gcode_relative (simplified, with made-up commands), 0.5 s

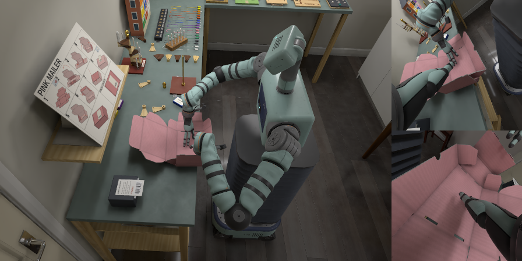R 406 -93 867, -3 -28 -96, 14 95 -28, 25, tips 47 87 62, 23 121 81, 4 128 86. L 342 179 1005, -12 24 -96, -42 86 27, 24, tips 47 -87 63, 22 -119 83, 3 -128 86. Base. Camera 367 849 2042, 0 -63 -78, -100 -3 2

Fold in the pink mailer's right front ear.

T1 G91 G1 X0.4 Y-0.6 Z-0.2 A0.0 B0.0 C0.0 S9.8
T1 M100 (middle) -1.4 0.8 -0.2
T2 G91 G1 X0.9 Y-69.3 Z-56.1 A8.1 B4.1 C12.2 S24.8
T2 M100 (index) 0.0 -1.0 -1.0
